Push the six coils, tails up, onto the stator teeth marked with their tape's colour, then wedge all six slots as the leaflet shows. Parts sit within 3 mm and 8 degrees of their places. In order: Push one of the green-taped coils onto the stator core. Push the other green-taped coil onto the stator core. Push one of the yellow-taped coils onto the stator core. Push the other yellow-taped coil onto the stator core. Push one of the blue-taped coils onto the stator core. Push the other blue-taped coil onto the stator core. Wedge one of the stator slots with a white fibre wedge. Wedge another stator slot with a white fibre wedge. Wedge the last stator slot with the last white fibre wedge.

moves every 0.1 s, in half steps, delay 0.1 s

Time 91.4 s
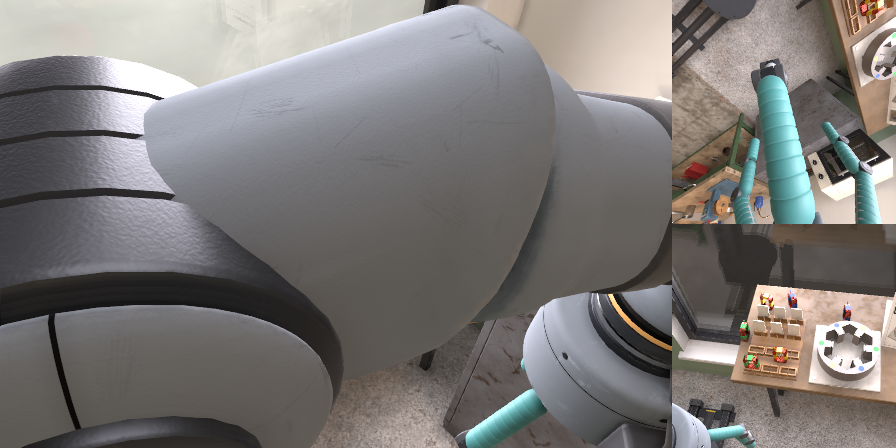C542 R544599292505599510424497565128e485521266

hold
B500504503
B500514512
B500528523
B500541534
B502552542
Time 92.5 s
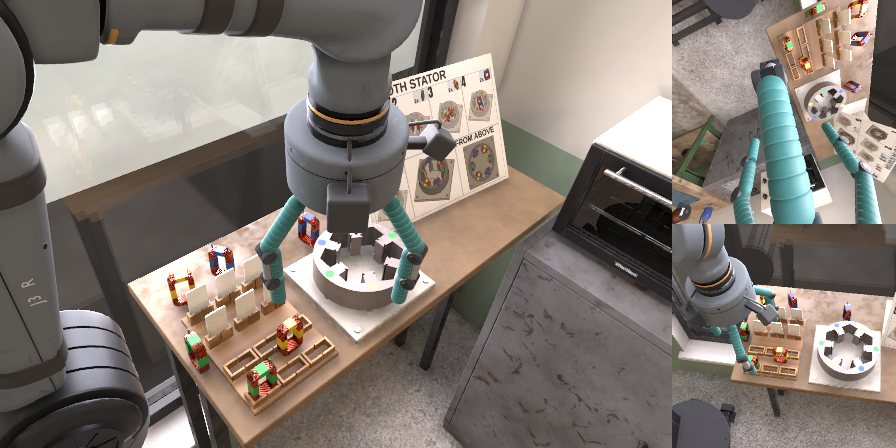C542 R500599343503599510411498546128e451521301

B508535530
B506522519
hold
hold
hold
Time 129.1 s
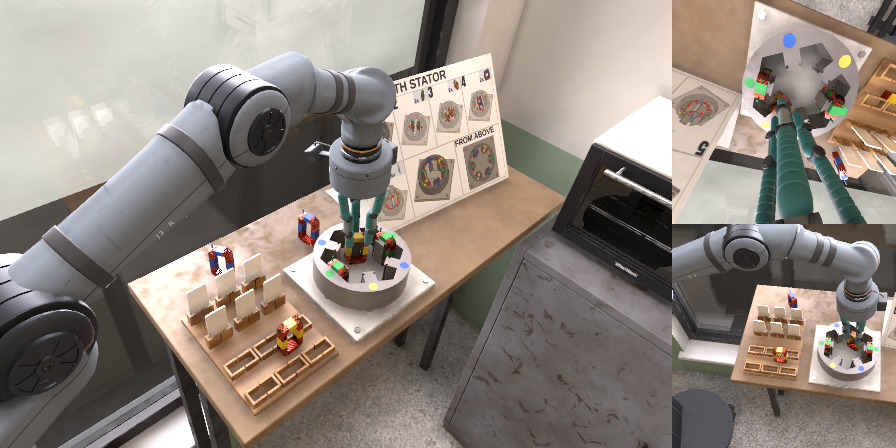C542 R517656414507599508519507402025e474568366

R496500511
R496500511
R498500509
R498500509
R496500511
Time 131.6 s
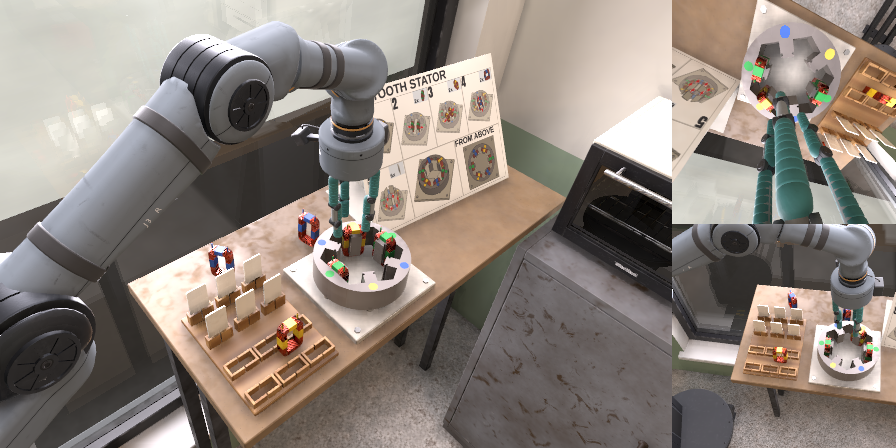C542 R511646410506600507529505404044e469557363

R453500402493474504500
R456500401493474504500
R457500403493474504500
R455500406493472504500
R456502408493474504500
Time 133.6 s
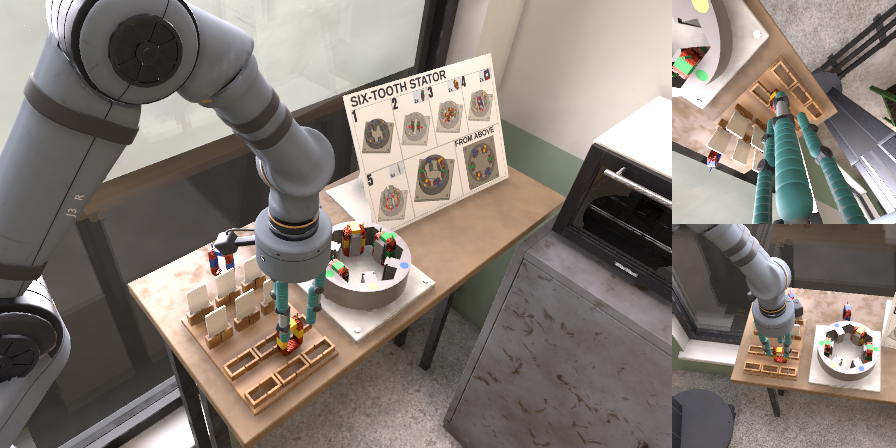C542 R489656365499600500567501426044e458537343

R500510500
hold
hold
R500500500500500500472
hold
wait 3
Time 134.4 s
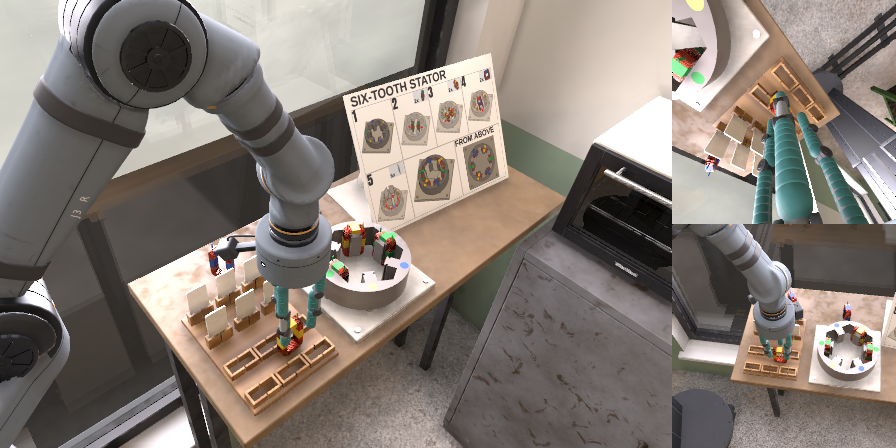C542 R489658365499600500567501426044e460538344

hold
hold
hold
hold
hold
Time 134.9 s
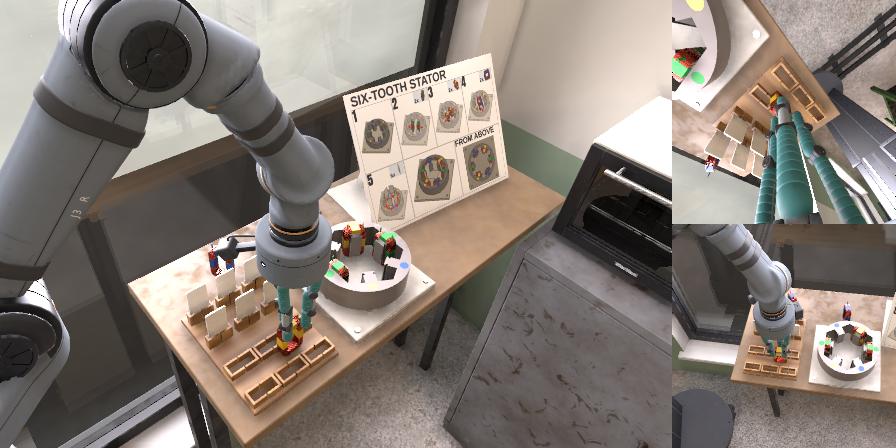C542 R489658365499600500567501426026e460538344

hold
hold
hold
R500496500
R500486500
R500464500
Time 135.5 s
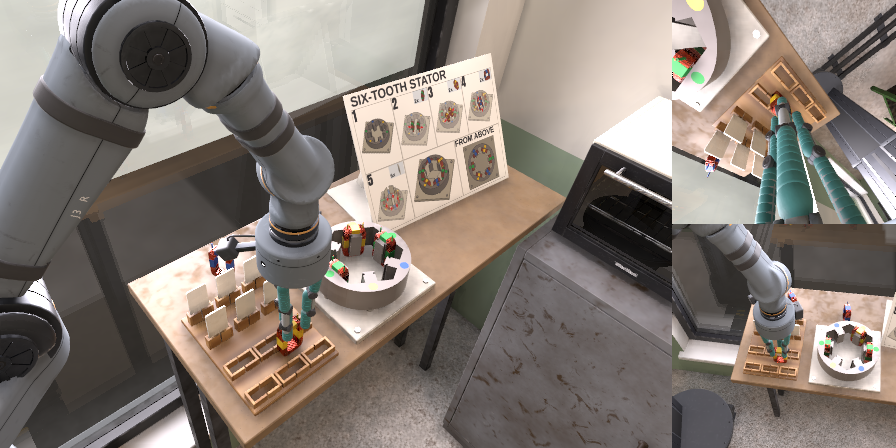C542 R489658365499600500567501426025e459538344

R500442500
R505424505500504500500
R514414515498506500500
R529420534498514500500
R545436553500522500500
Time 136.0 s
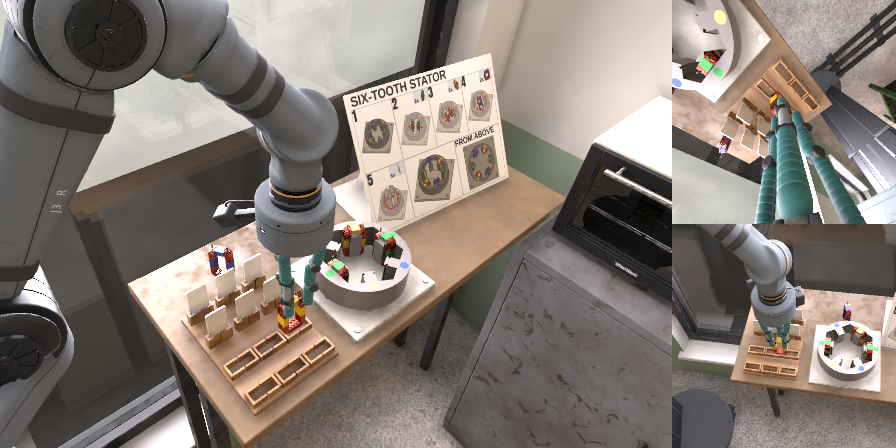C542 R490642366500600500566500425025e453532339

R559462568500530500500
R567482577500534500500
R570496580502534500500
R570500580504534499500
R567502575503534497500
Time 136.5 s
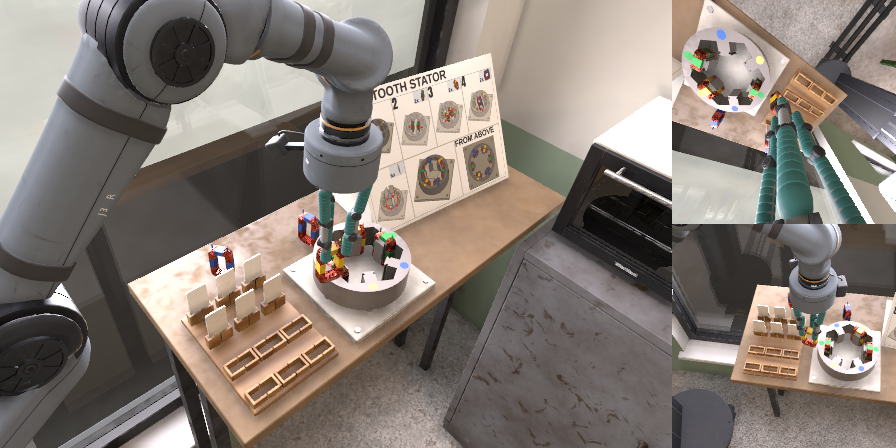C542 R506632383499600499543499410025e464540348

R561504568501530498500
R545518551501522498500
R531536534504514499500
R517556519504508499500
R506572507
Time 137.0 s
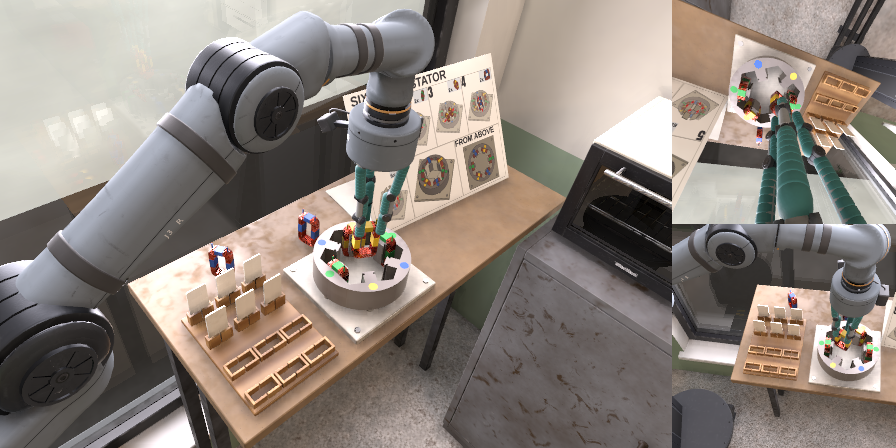C542 R520635398499600499521499402025e478558358

R500574502
R500566502500500498500
R500544500
R500522500
R500506500
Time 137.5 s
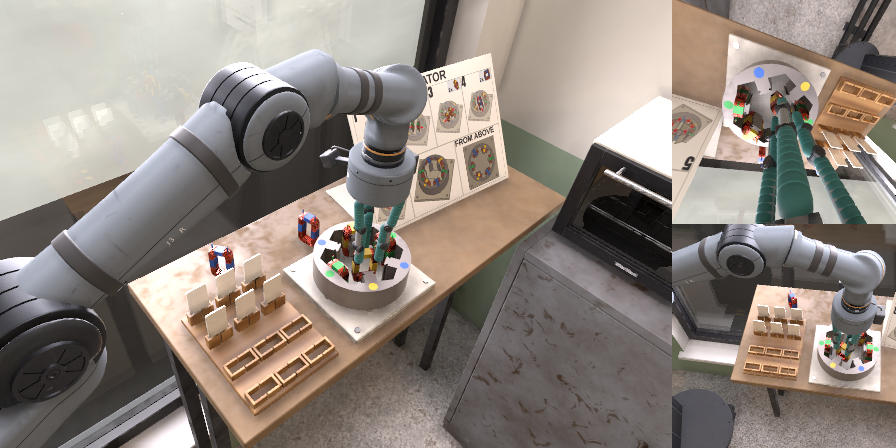C542 R520652400500600499519500402025e479565360

hold
hold
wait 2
R500500498
R500502498
R500506500
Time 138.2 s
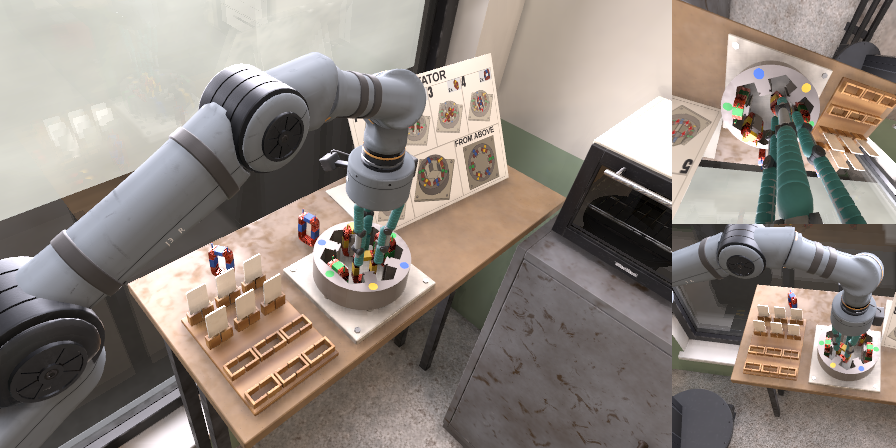C542 R520653399500600500520500402025e479565360

R500508500
R501510498
R501508496498500500500
R501506494
R502506491
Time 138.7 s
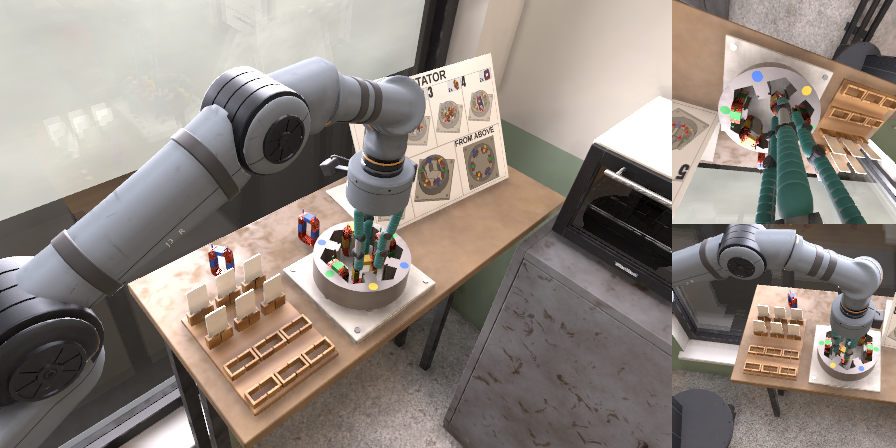C542 R521656399500600499519499402025e480566361

R502504489
R502500489
R502500489e496502499
R504500489e495502497
R502502489e501496496
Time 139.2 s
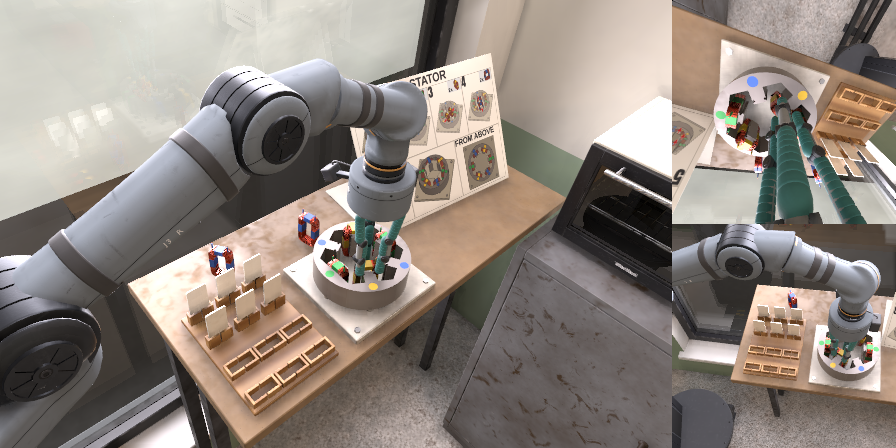C542 R521656396500600499520499402025e479566360

R502502489e501494496
R501502487
R503502487
R502502489
R501502487
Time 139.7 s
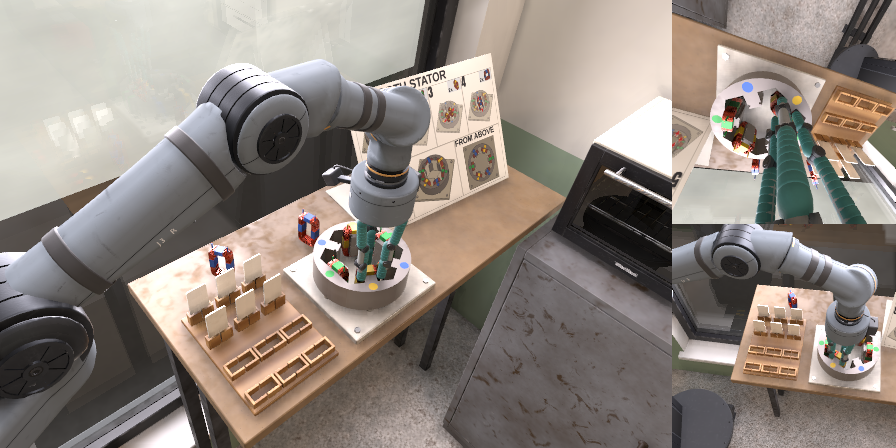C542 R522656394500600500520500402025e479564358

R503502487
R503502487
R504502489498502500500
R503502493
R501502496
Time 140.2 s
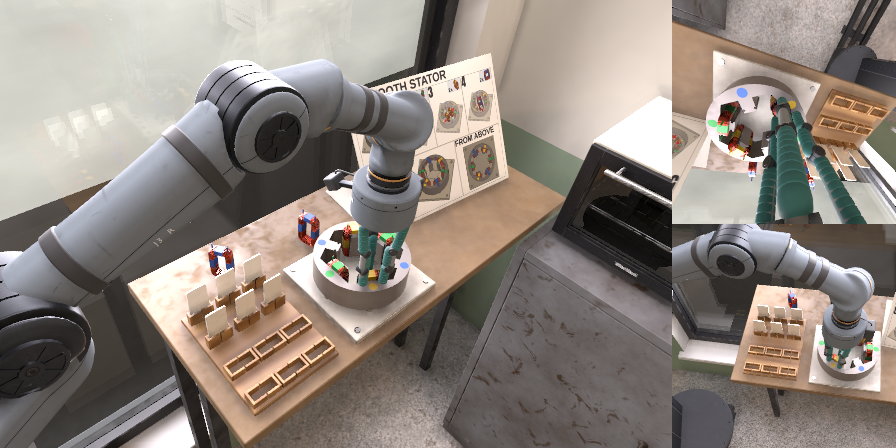C542 R522656391500600499519499402025e479562357

hold
hold
R500500500500500500500
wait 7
R500500500500500500511
hold
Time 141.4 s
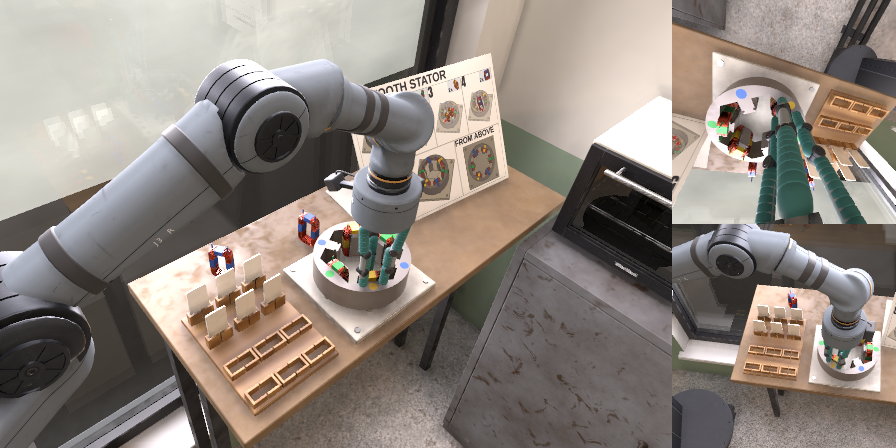C542 R522656390500600500519500402025e479562356

hold
hold
R500498500
R500492498
R500484498498500500508
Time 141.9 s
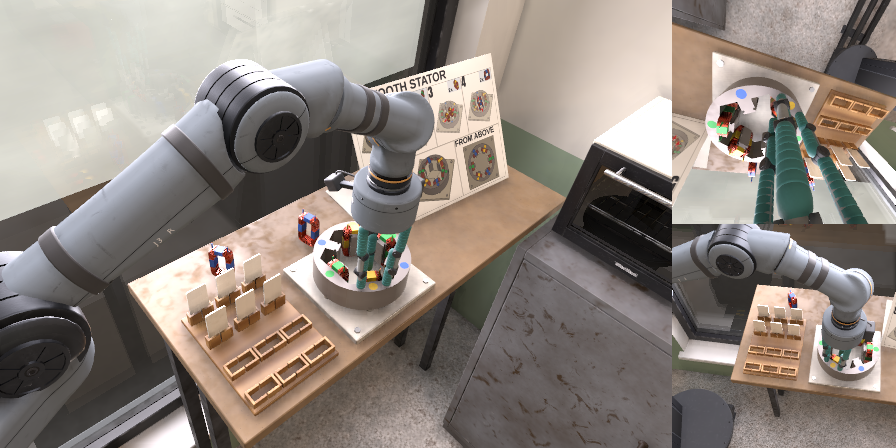C542 R522656390500600500519500402037e479562356

R497468503498504500500
R491458512500508500500
R478468530504518499500
R465484545504526499500
R457494555504532499500
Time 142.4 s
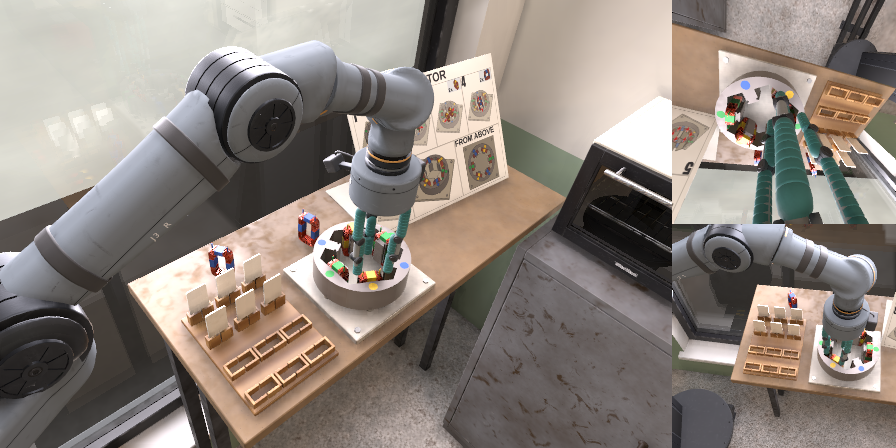C542 R520649393500600500512500401044e477559357

R454500558506534501500
R454500560506536501500
R454500558506536501500
R452500560507536503500
R454500560509536502500
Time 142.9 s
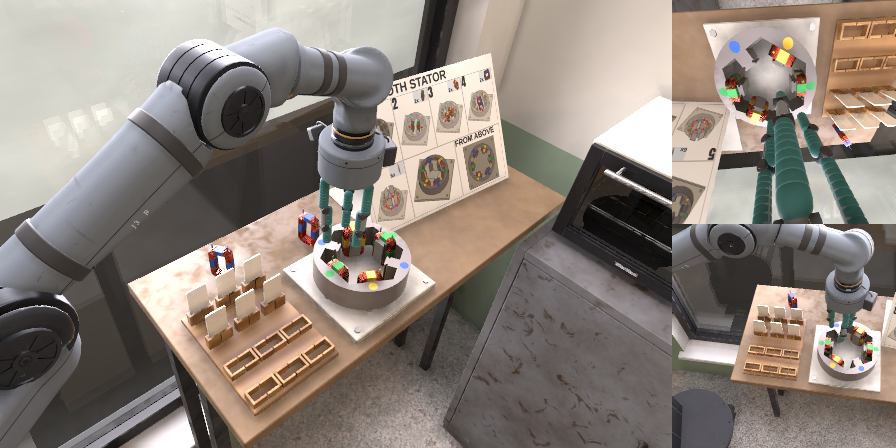C542 R508648409500600505480505402044e468560364

R454500560507536503500
R456500558507536503500
R459500555507534503500
R463504546507528503500
R476508530504518501500
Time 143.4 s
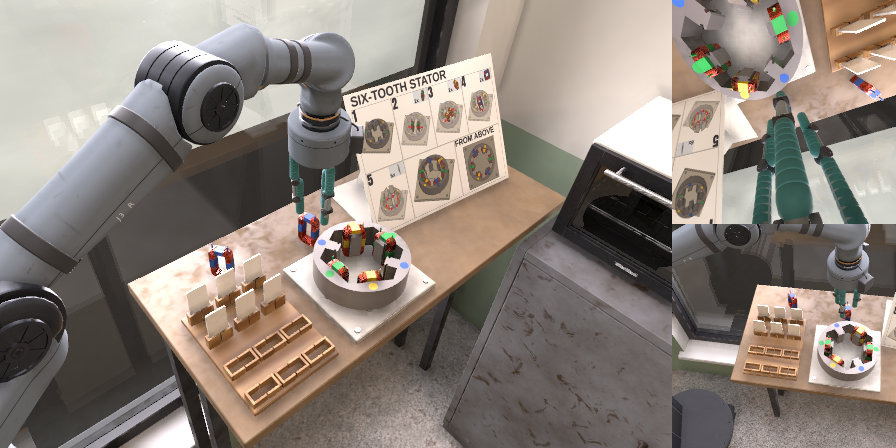C542 R496648424501599511448510415044e461564370

R489512515502510500500
R497510507
hold
hold
hold
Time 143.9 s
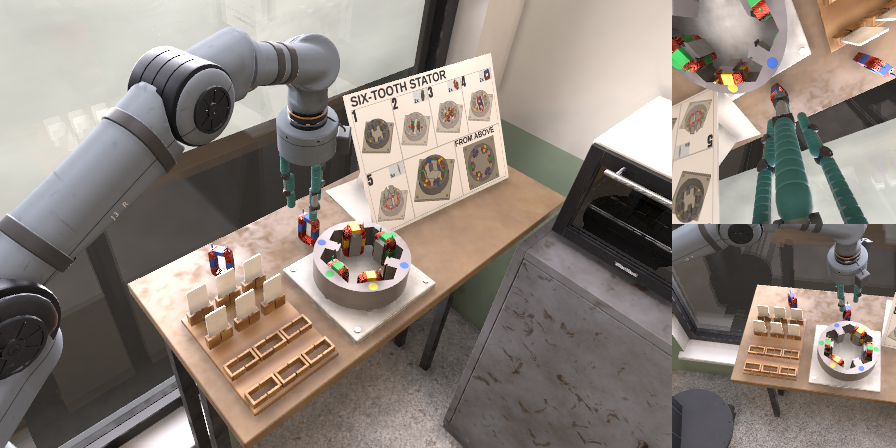C542 R493650429501599513441511420044e458566372

R500502502502498500500
R501508504
R501520506
R501532506
R501540506502500500500
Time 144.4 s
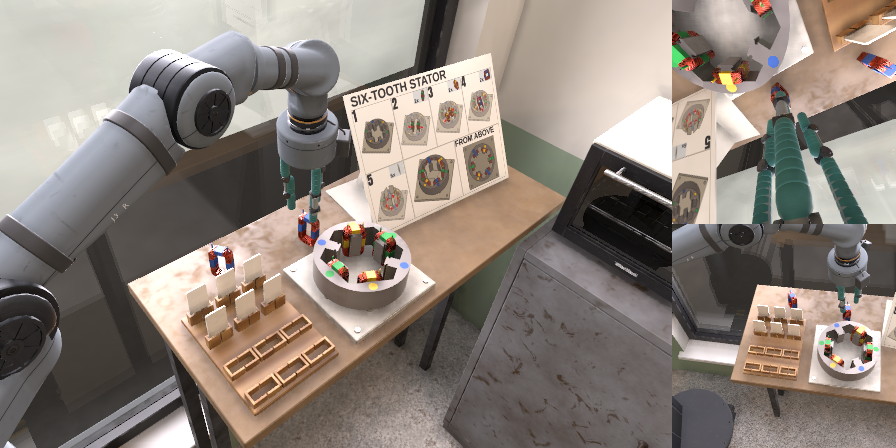C542 R493653430502599514441512420044e458567373

R501536506
R501526504
R501512504
hold
R500502500
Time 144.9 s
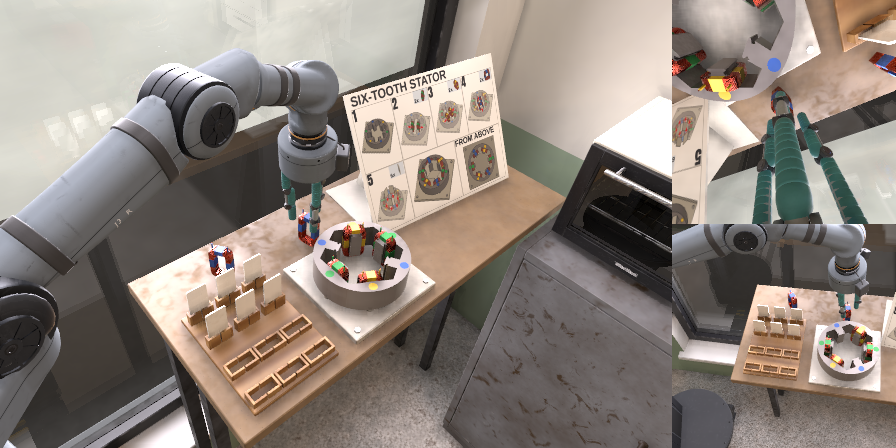C542 R493660431502599515441513420044e459572374

hold
R500500498500500500471
hold
hold
hold
hold
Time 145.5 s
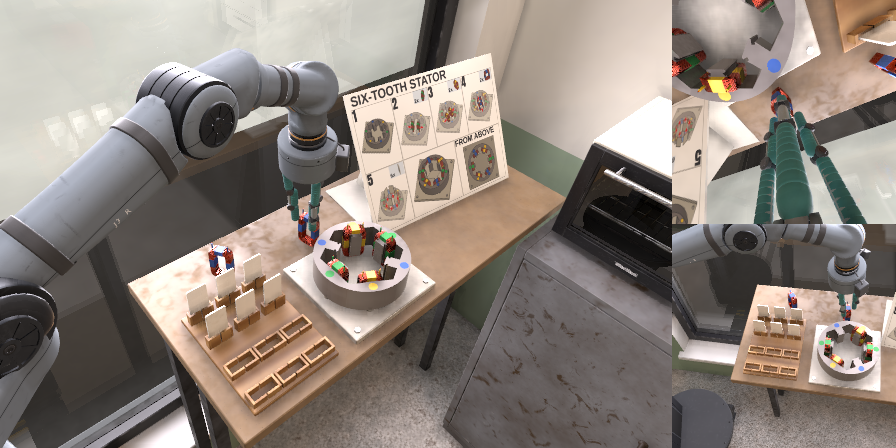C542 R493660431502599515441513420029e459572374

hold
R500500502
hold
hold
R500496500
R500488500
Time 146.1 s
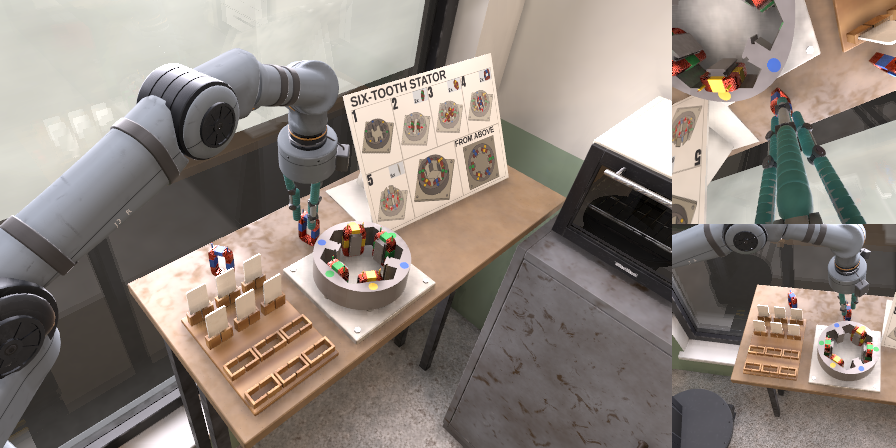C542 R493660431502599514441513420026e459572374

R502468500
R503446497500502500500
R508422492499510502500
R513408487499520502500
R522400480499526504500
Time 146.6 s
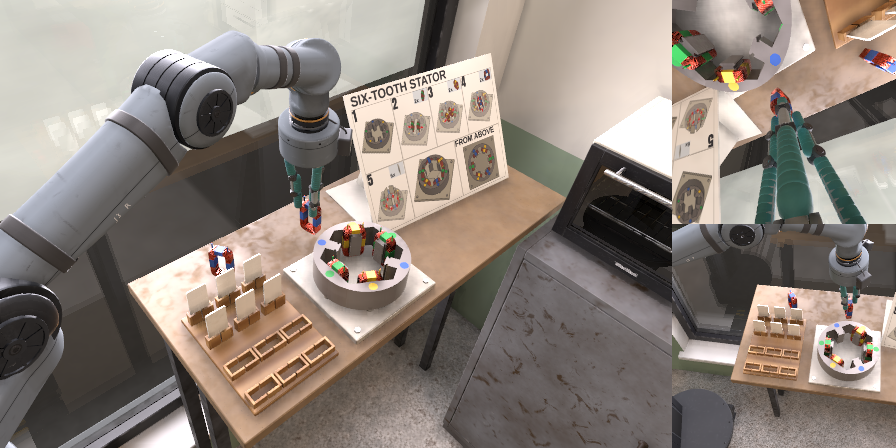C542 R494649430502599514439513422026e459567372

R527400475499532504500
R531410474497536505500
R529426475497536505500
R529450475499536504500
R529472475499534502500
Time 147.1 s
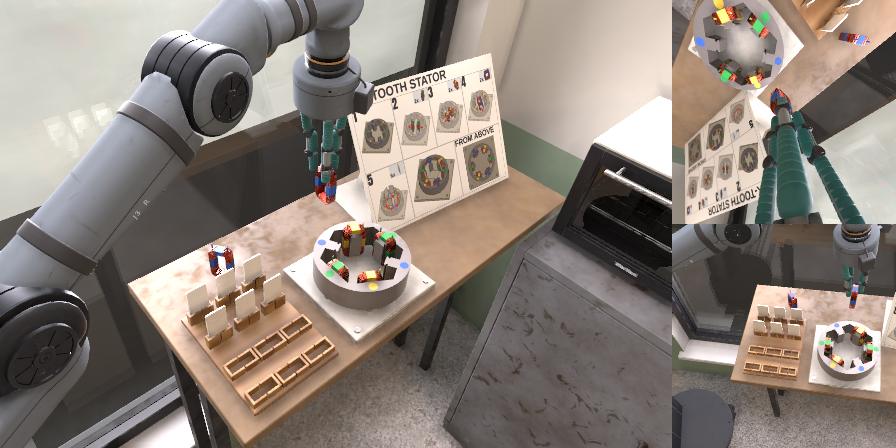C542 R501624424503599512418509443025e465560368

R529486475497534503500
R527496475499534502500
R531502474499536502500
R527504475499536502500
R529518475498534500500e505514497
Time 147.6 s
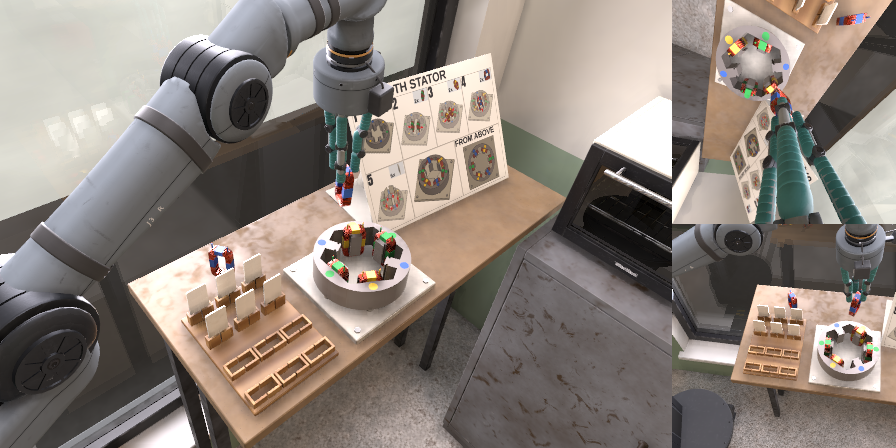C542 R509621417504599510404506472025e470560365

R529536475499534502500e501518494
R528560477499536502500
R529580477498534500500
R529592475498534500500
R529594473498534500500
